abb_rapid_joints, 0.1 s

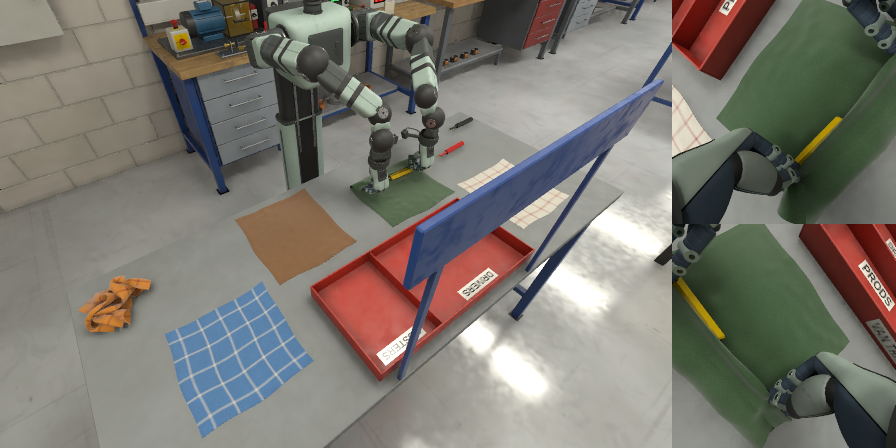R joints 103 2 38 63 48 -36 -22, 525 -101 36, -64 1 -76, 76 -2 -64, 0, tips 12 36 104, 18 42 105, 5 42 106, -11 38 102. L joints 98 2 48 56 59 -32 -32, 526 87 35, -64 1 -77, -77 1 64, 0, tips 13 -34 104, 19 -42 106, 7 -41 105, -11 -38 102. Torso joints 783. Base. Camera 1177 -713 770, -57 40 -72, 59 81 -1
T_ROB_R: MoveAbsJ [102.6,1.9,38.0,62.5,48.1,-35.8,-21.8], vmax, fine, tool0;
T_ROB_R: g_MoveTo 0.0;
T_ROB_R: Set_thumb [12.2,35.8,104.2];
T_ROB_R: Set_index [17.7,41.9,105.4];
T_ROB_R: Set_middle [4.6,42.1,105.7];
T_ROB_R: Set_ring [-11.0,38.5,102.4];
T_ROB_L: MoveAbsJ [98.2,1.7,47.8,56.4,58.8,-31.5,-31.5], vmax, fine, tool0;
T_ROB_L: g_MoveTo 0.0;
T_ROB_L: Set_thumb [13.4,-34.1,104.5];
T_ROB_L: Set_index [18.8,-42.1,105.6];
T_ROB_L: Set_middle [6.8,-41.3,105.3];
T_ROB_L: Set_ring [-10.7,-38.5,102.3];
Set_torso [783.4];
Set_base [0.0,0.0,0.0];

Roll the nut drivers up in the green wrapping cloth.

T_ROB_R: MoveAbsJ [101.1,0.1,36.2,57.5,48.1,-39.8,-23.1], vmax, fine, tool0;
T_ROB_R: Set_thumb [16.3,62.4,89.9];
T_ROB_R: Set_index [15.7,25.1,97.1];
T_ROB_R: Set_middle [4.3,33.1,100.7];
T_ROB_R: Set_ring [-10.9,39.3,102.4];
T_ROB_L: MoveAbsJ [96.9,-1.1,45.0,50.3,58.9,-36.4,-33.8], vmax, fine, tool0;
T_ROB_L: Set_thumb [16.0,-62.5,90.1];
T_ROB_L: Set_index [15.0,-22.6,95.7];
T_ROB_L: Set_middle [4.3,-33.5,100.6];
T_ROB_L: Set_ring [-10.7,-39.1,102.2];
Set_base [0.3,0.1,0.0];
